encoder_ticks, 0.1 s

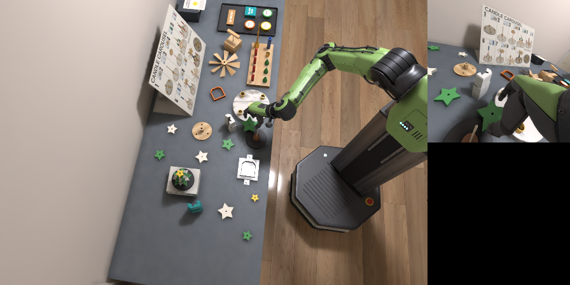R joints -21 44 114 -83 109, 357 -450 860, 24 0 -97, 9 -100 3, 36, tips 15 11 124, 15 82 126, 6 44 74, -10 40 66. Torso joints 778. Base. Camera 821 -24 2164, -19 -32 -93, -80 60 -4
1808,2551,3340,1100,3290,36,15,11,124,15,82,126,6,44,74,-10,40,66,778,0,0,2048

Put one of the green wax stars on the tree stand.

1780,2564,3323,1176,3279,36,15,11,124,15,82,126,6,44,75,-10,41,67,778,0,0,2048
